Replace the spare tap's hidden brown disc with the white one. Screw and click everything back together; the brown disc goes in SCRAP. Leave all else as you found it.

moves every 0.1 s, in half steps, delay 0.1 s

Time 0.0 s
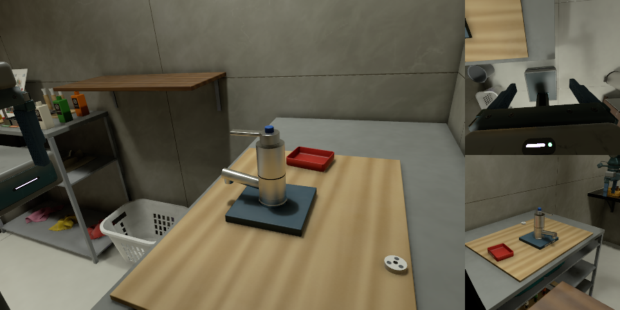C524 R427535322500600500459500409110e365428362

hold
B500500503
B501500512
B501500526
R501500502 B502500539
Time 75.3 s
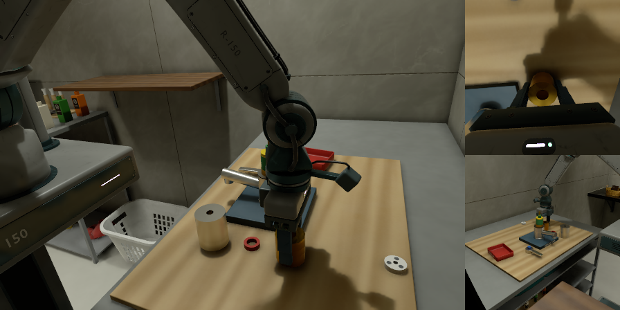C524 R517590347500600500458500409062e463462352

hold
R500490500
R500476500
R498458501
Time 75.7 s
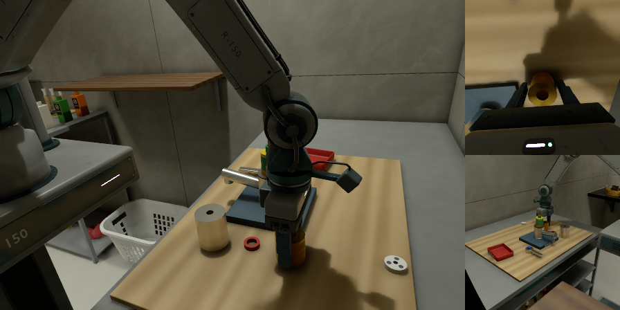C524 R517589347499600500458500409062e463462352

R498438501
R499420510e460454503
R499412522
R496412537
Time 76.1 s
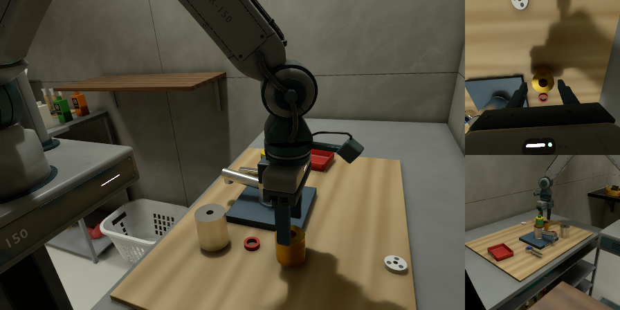C524 R517577348500600500458500409062e457454353

R497416553
R496420563500500500494
R495426566
R495438573
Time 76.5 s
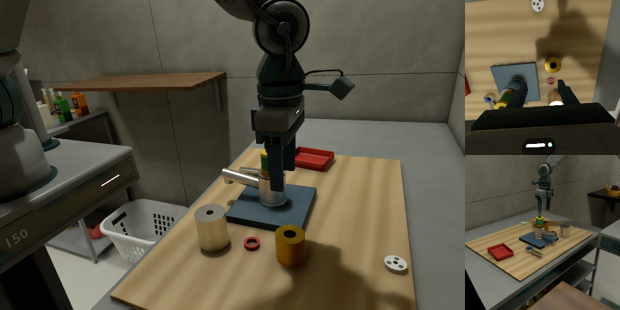C524 R516560356500600500458500409062e447444359

R494454580
R494474580
R494490576
R496498563
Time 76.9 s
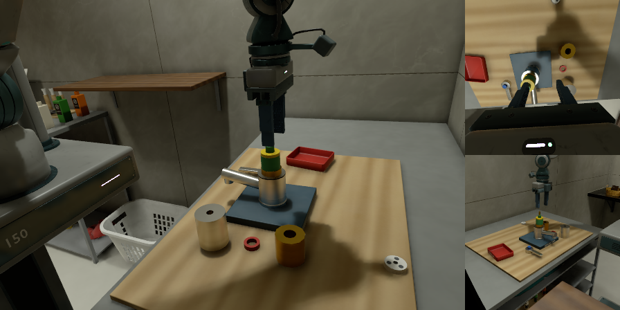C524 R515548373500600500458500409056e442440367

R498500543
R498502524
R499502510
hold
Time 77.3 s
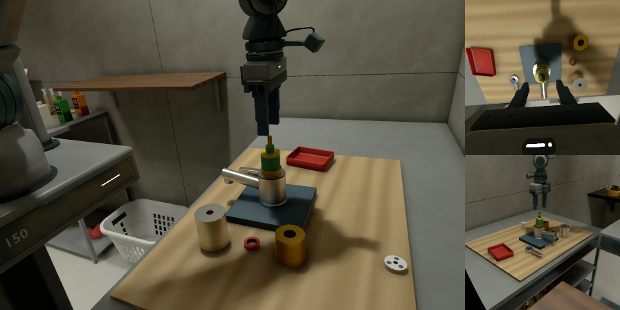C524 R514548385500600500458500409056e443440371

hold
hold
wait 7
R499516498
R499534498
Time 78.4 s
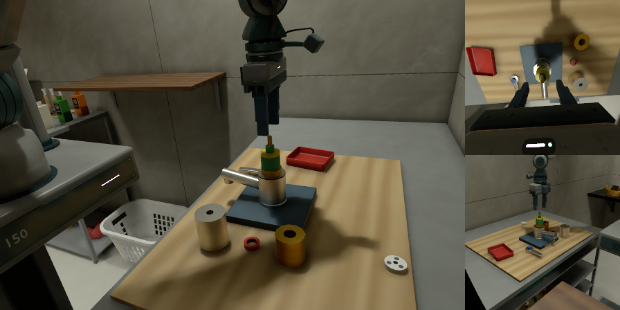C524 R514548385500600500458500409056e443440371

R500550500
R500556500
R500556500
R500548500
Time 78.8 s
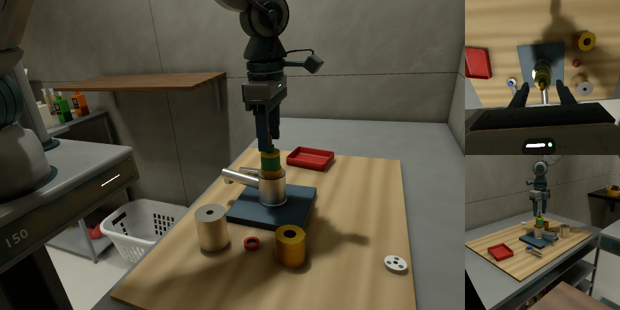C524 R514556385500600500458500409056e447443371

R500536500
R500524500
hold
R500502500
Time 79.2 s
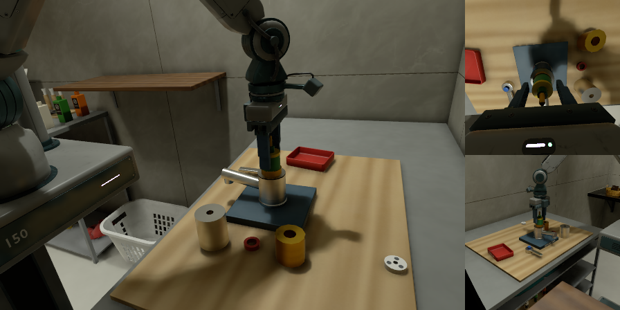C524 R514566385500600500458500409056e452447372

R500500500500500500477
hold
hold
hold
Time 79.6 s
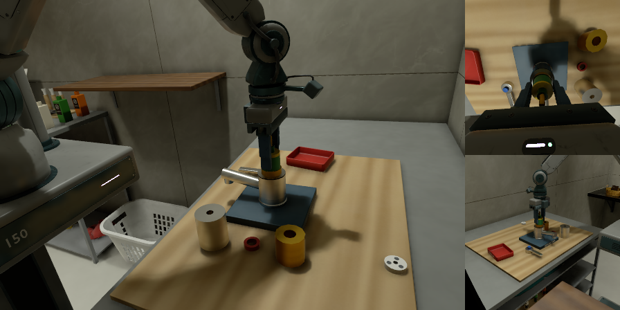C524 R514566385500600500458500409042e452447372

hold
R500498500500500500493
hold
hold
R499500498500500500504
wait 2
R500484500
R500468500
R498452501
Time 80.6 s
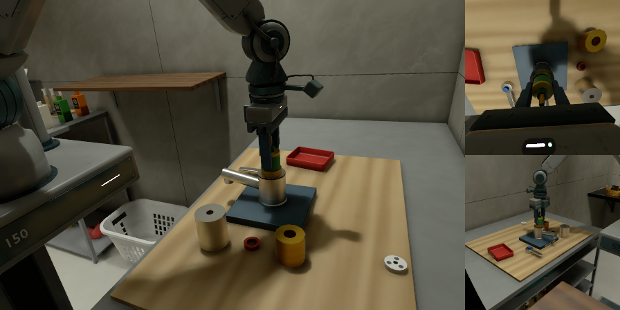C524 R514565385500600500458500409039e451447372

R498446501
R500442500
R500444500
R502446499
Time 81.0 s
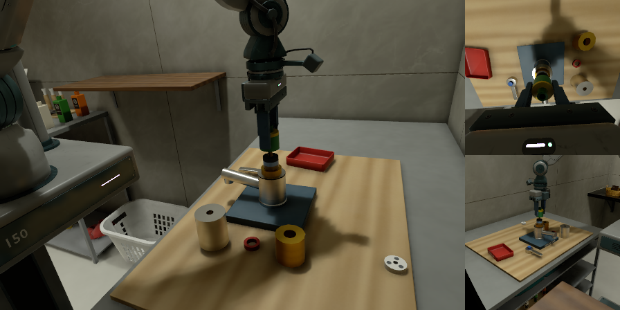C524 R514554385500600500458500409039e445442372

R504448500
R515458505
R529472513
R553492527
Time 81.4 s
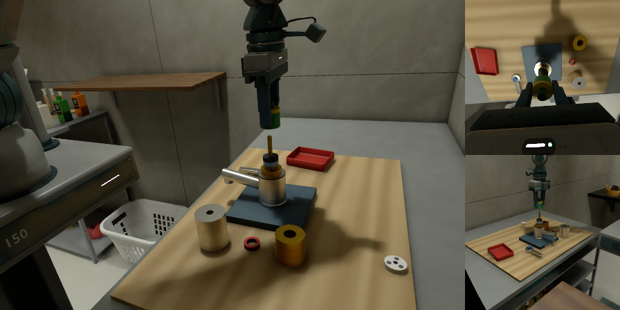C524 R515543386500600500458500409039e442439372

R573510536
R580530536
R577546536
R571562532
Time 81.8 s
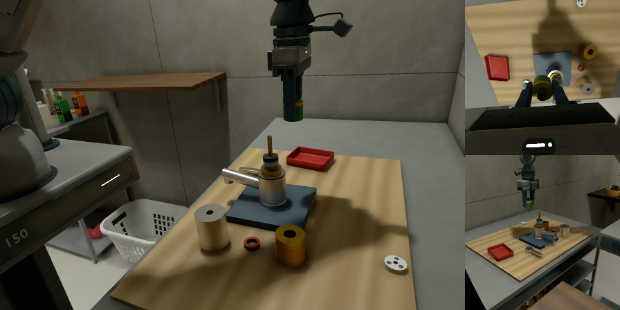C524 R529544392499600500458499409039e452448375

R565574531
R561580529
R558582526
R547586521
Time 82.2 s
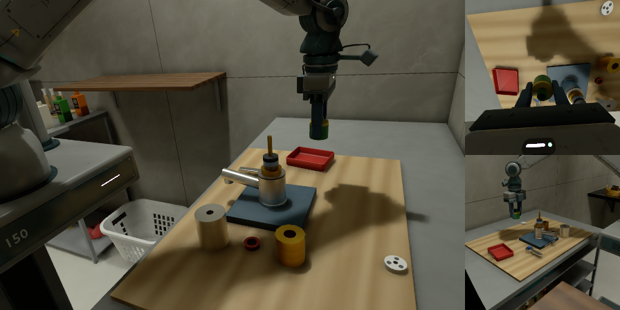C524 R542557399499600500458499409039e467465380

R537590515
R522584510
R510574506
R503554501
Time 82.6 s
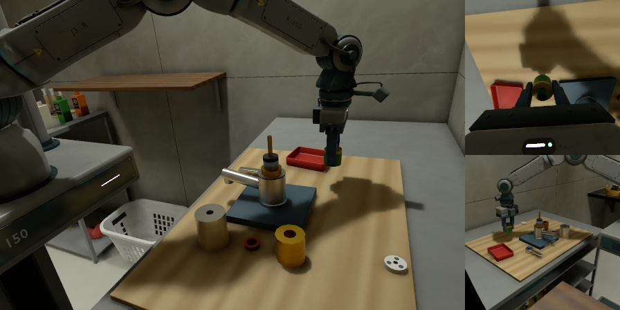C524 R552578403499600500458499409039e475482383

R499536498
R499516498
hold
hold
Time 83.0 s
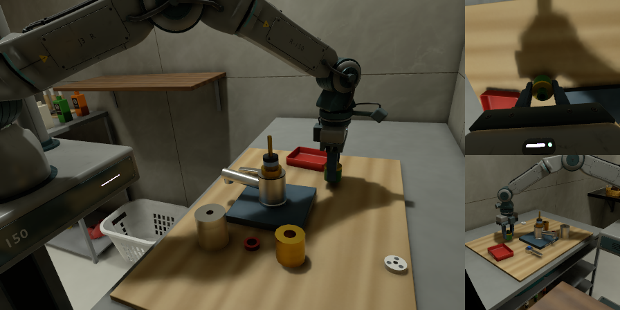C524 R552587403500600500458500409039e477487384

R500508500
R500518500
R500522500
R500518500
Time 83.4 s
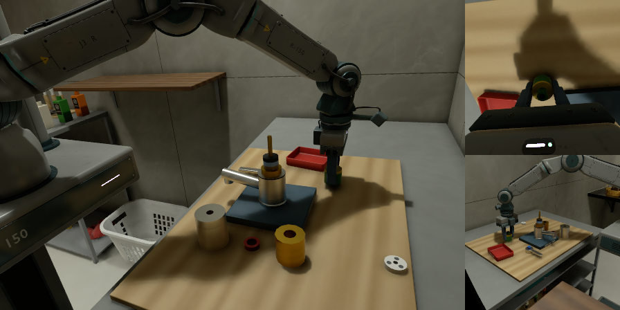C524 R552589403500600500458500409039e478488384

hold
R500502500
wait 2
R499500498500500500512
hold
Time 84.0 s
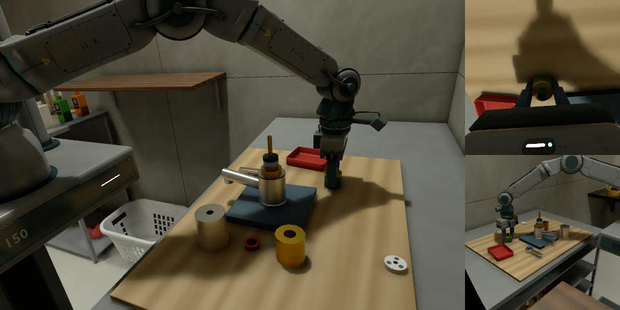C524 R553591403500600500458500409039e478490384

hold
hold
R500490500
R500476500
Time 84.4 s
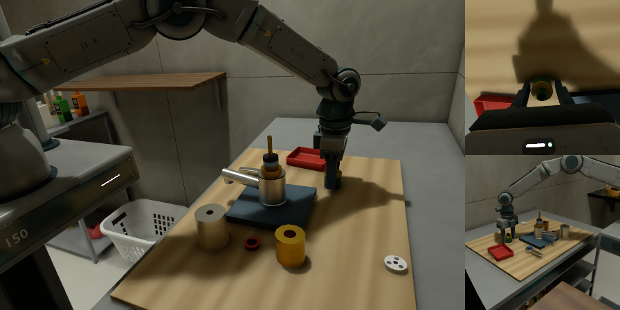C524 R552591403500600500458500409051e478490384

R498454501
R497432499
R490416494
R477410488
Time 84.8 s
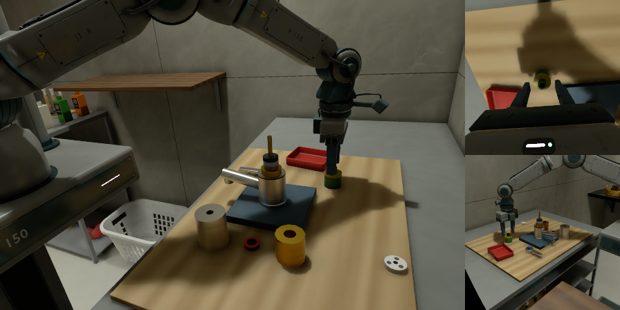C524 R552580403500600500458500409051e476484384

R458410481
R445416474e451410469
R436422471500500500497e444410468
R432426468
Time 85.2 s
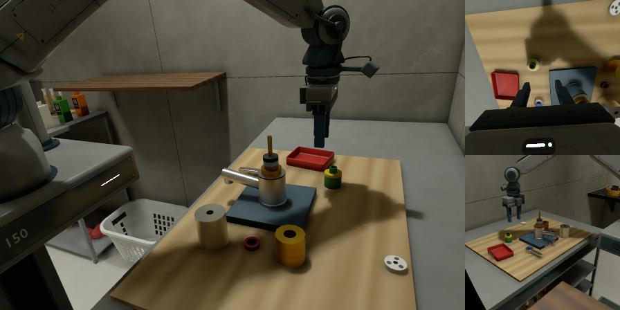C524 R544563400500600500458500409051e468466380

R427436467
R422452463
R421472461
R426486465
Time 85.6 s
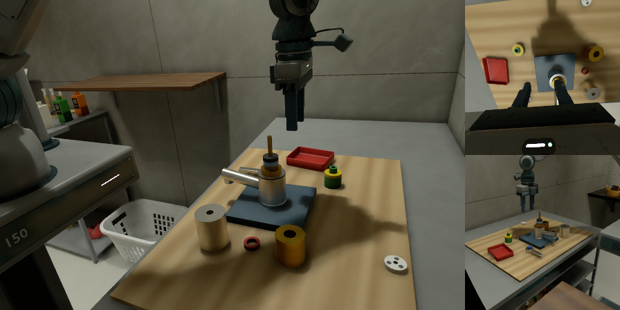C524 R528549392501600500458500409048e453448374

R440496473
R456500482
R475502489
R490502494
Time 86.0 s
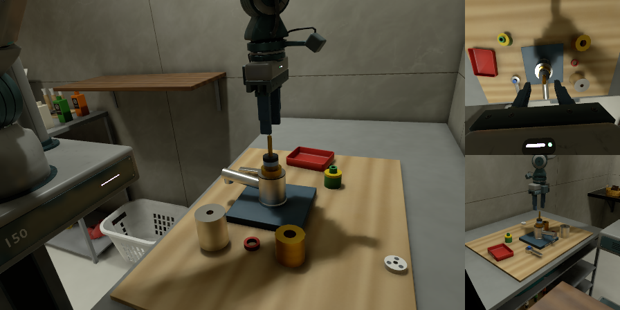C524 R514548386501600500458500409048e443440371

hold
R502500499
hold
hold
hold
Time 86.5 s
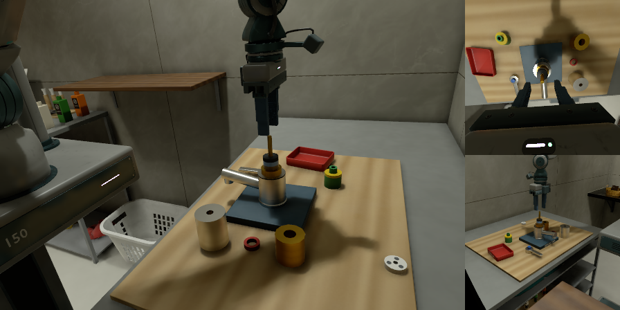C524 R514548385500600500458500409048e443440371

hold
R500514500
R500532500
R500548500
R500554500
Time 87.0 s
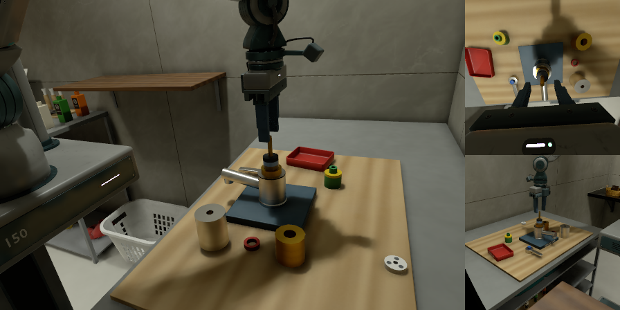C524 R514553385500600500458500409048e444441371

R500554500
R500546500
R500534500
R499522498
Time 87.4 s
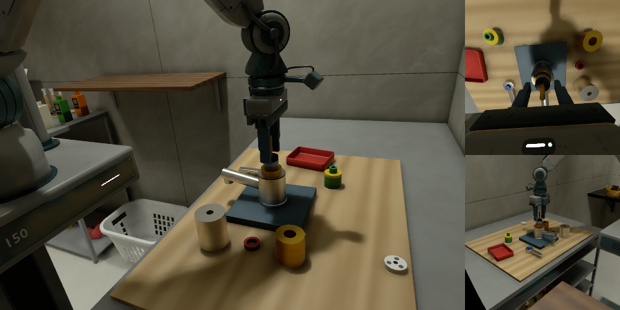C524 R514563385500600500458500409048e450445372

R499512498
hold
hold
R500498500500500500460
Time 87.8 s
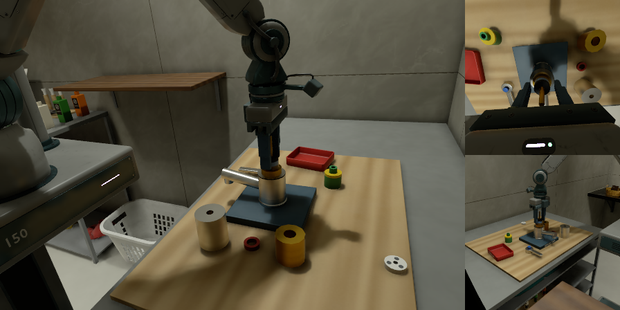C524 R514566385500600500458500409048e452447372

R500498500500500500460
R500500500500500500460
R500500500500500500490
R500500500500500500490
R500500500500500500490
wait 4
R500484500
